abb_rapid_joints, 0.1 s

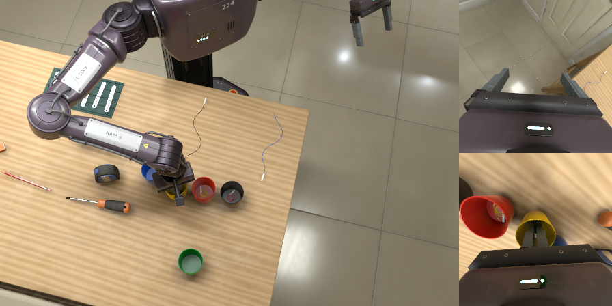R joints 97 61 -115 116 -72 -6 -31, 402 -267 840, 0 -1 -100, -10 -99 1, 5. L joints 140 10 89 143 84 4 -53, 292 448 1035, 67 0 -74, 14 -98 12, 110. Torso joints 705. Base. Camera 850 -345 2236, -32 18 -93, 45 89 2
T_ROB_R: MoveAbsJ [96.9,60.9,-114.9,115.8,-71.7,-5.6,-30.8], vmax, fine, tool0;
T_ROB_R: g_MoveTo 4.7;
T_ROB_L: MoveAbsJ [139.9,9.6,88.8,143.3,83.7,4.4,-52.5], vmax, fine, tool0;
T_ROB_L: g_MoveTo 110.0;
Set_torso [704.8];
Set_base [0.0,0.0,0.0];

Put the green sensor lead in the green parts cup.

T_ROB_R: MoveAbsJ [105.7,61.6,-115.7,118.6,-76.5,0.5,-28.7], vmax, fine, tool0;
T_ROB_R: g_MoveTo 0.0;
T_ROB_L: MoveAbsJ [140.2,8.9,88.1,143.3,83.9,5.2,-51.8], vmax, fine, tool0;
Set_torso [700.2];
